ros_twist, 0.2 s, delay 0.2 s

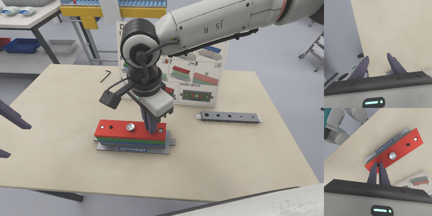R 373 -19 96, 0 0 -100, 86 52 0, 9. L 380 339 131, 0 0 -100, 97 -24 0, 70. Base. Camera 145 -13 466, 62 -11 -77, -18 -98 0

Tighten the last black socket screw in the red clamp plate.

right_twist: {linear: {x: 0.000, y: 0.000, z: 0.000}, angular: {x: 0.00, y: 0.00, z: -2.05}}
right_gripper: {position: 0.000}
left_twist: {linear: {x: 0.000, y: 0.000, z: 0.000}, angular: {x: 0.00, y: 0.00, z: 0.00}}
left_gripper: {position: 0.070}
cmd_vel: {linear: {x: 0.000, y: 0.000}, angular: {z: 0.00}}
